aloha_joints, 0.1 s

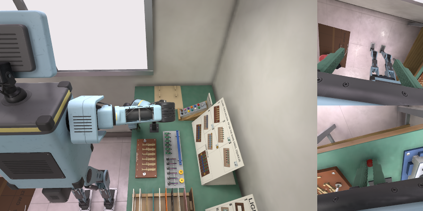R joints 60 77 -99 127 -137 73 154, 233 -407 15, 1 -25 -97, 100 1 1, 13. L joints -18 146 38 97 137 -83 36, 418 261 475, 0 0 -100, 0 -100 0, 110. Torso joints 513. Base. Camera -497 -524 1146, 63 -1 -77, -2 -100 0
[-0.309, 2.541, 0.669, 1.698, 2.398, -1.440, 0.626, 1.00, 1.042, 1.337, -1.727, 2.210, -2.388, 1.280, 2.691, 0.12, 0.513, 0.000, 0.000, 0.000]

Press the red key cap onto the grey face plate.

[-0.308, 2.541, 0.668, 1.698, 2.398, -1.440, 0.626, 1.00, 1.050, 1.349, -1.719, 2.227, -2.377, 1.292, 2.685, 0.00, 0.513, 0.000, 0.000, 0.000]
